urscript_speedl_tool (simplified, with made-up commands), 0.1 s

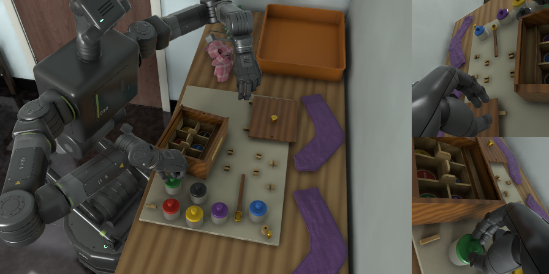R -104 995 729, 0 100 0, 88 1 47, 19, tips 15 30 125, 24 65 126, 7 63 126, -10 41 66, -21 39 60. L 114 911 1001, 0 100 0, -23 0 97, 16, tips 15 -32 124, 24 -63 125, 6 -62 125, -10 -40 66, -21 -39 59. Camera 1074, 0 75 66, 100 0 0

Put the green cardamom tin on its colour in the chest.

right: speedl(in_tool([0.005, 0.000, 0.009, 0.00, 0.00, 0.00]), a=5)
right: rq_move(230)
right: set_thumb([0.000, 0.015, 0.000])
right: set_index([0.000, 0.000, 0.000])
right: set_middle([0.000, -0.013, 0.000])
right: set_ring([0.000, 0.000, 0.000])
right: set_little([0.000, 0.000, 0.000])
left: speedl(in_tool([0.000, 0.000, 0.000, 0.00, 0.00, 0.00]), a=5)
left: rq_move(211)
left: set_thumb([0.000, 0.000, 0.000])
left: set_index([0.000, 0.000, 0.000])
left: set_middle([0.000, 0.000, 0.000])
left: set_ring([0.000, 0.000, 0.000])
left: set_little([0.000, 0.000, 0.000])
